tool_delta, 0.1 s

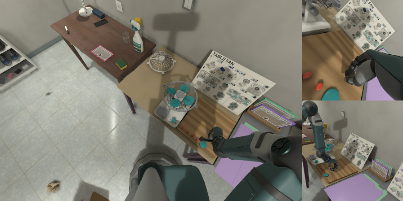R 390 820 133, 2 100 0, 60 -1 80, 23, tips 15 26 124, 21 64 125, 4 65 125. Base. Head 90 65. Camera 884, 0 91 42, 100 0 0

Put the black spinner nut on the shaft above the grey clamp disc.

R510507449501499497485t501515496i499490497m500496499 B500500500
